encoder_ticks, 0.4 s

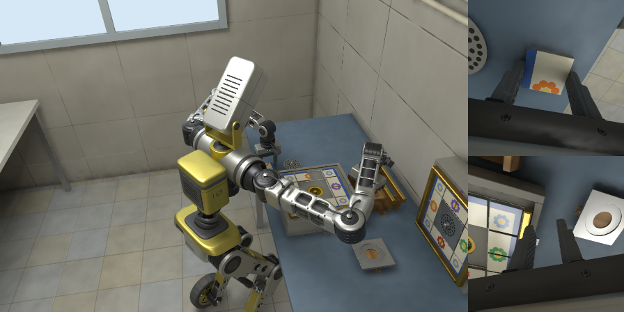R joints 101 84 -87 112 97 -103 32, 353 -397 162, 0 0 -100, -5 -100 0, 28. L joints 89 37 -103 121 82 -79 -31, 347 109 19, 0 0 -100, -91 42 0, 55. Torso joints 321. Base. Camera -584 -933 1161, 46 65 -61, 78 -62 -8
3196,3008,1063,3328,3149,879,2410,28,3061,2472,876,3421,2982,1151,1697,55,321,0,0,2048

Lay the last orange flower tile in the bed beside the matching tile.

3195,3008,1063,3328,3149,879,2410,28,3067,2472,883,3423,2992,1144,1702,45,321,0,0,2048
